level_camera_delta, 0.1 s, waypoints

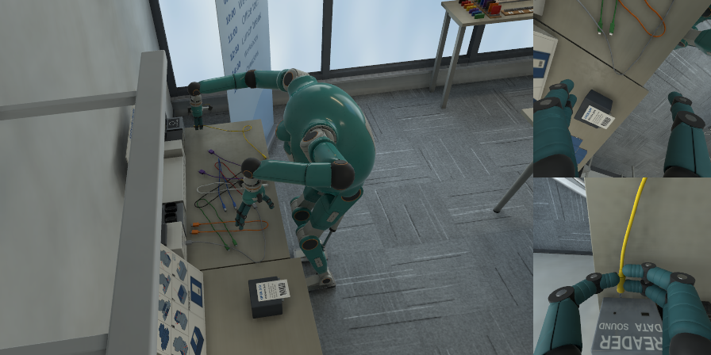R -436 1532 2029, -7 100 -1, 24 1 -97, 3, tips 0 -12 130, 12 9 130, -12 9 131. L -104 1316 1192, -1 100 -1, 79 1 61, 126, tips 0 75 145, 12 -74 147, -12 -74 147. Base. Camera 2312, -3 69 73, 100 5 0

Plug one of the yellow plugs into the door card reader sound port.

R500500500499500501497t500508496i500493497m500491496 L500501500501499500500 B500500500
